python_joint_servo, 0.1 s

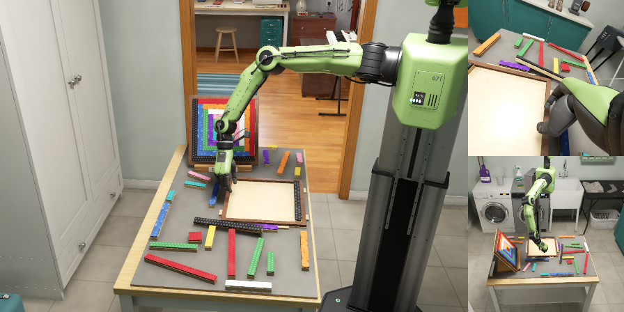R joints -65 84 68 33 88, 207 -582 78, -20 19 -96, 98 7 -19, 19, tips 15 23 125, 15 71 126, 6 44 74, -10 40 66. Torso joints 855. Base. Camera 1459 30 946, -79 -38 -47, -44 90 0
arm.servo_j([-1.141, 1.472, 1.186, 0.580, 1.534])
arm.gripper.move(0.019)
arm.move_thumb(0.015, 0.023, 0.125)
arm.move_index(0.015, 0.071, 0.126)
arm.move_middle(0.006, 0.044, 0.074)
arm.move_ring(-0.010, 0.040, 0.066)
torso.move(0.855)
base.move(0.000, 0.000, 0.000)

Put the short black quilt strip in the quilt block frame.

arm.servo_j([-1.141, 1.473, 1.188, 0.576, 1.533])
arm.gripper.move(0.018)
arm.move_index(0.015, 0.070, 0.126)
base.move(0.001, 0.000, 0.001)
